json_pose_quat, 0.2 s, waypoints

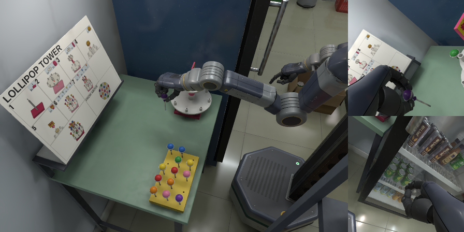R 199 -197 811, -1 0 -100, 100 -2 -1, 0, tips 33 78 95, 29 110 122, 6 40 64, -10 37 59, -22 38 55. L 593 303 1003, 31 20 -93, -94 21 -27, 16, tips 15 -30 124, 24 -62 125, 7 -61 125, -10 -43 56, -22 -42 51. Base. Camera 260 831 1652, 31 -55 -78, -88 -47 -1
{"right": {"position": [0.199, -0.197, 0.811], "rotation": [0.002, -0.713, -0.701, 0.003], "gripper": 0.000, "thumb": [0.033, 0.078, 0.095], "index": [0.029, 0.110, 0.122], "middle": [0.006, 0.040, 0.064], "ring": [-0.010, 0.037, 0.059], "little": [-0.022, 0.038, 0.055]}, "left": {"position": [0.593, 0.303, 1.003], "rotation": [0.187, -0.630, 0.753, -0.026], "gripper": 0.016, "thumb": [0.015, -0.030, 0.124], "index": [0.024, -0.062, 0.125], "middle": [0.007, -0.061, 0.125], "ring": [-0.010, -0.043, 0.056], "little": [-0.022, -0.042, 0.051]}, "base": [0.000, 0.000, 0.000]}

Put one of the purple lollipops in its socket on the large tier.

{"right": {"index": [0.028, 0.109, 0.122], "middle": [0.006, 0.041, 0.064]}, "left": {"position": [0.598, 0.251, 0.988], "rotation": [0.176, -0.529, 0.828, -0.053], "gripper": 0.002, "thumb": [0.016, -0.044, 0.120], "index": [0.023, -0.055, 0.123], "middle": [0.006, -0.054, 0.122], "ring": [-0.010, -0.044, 0.056], "little": [-0.021, -0.041, 0.052]}}
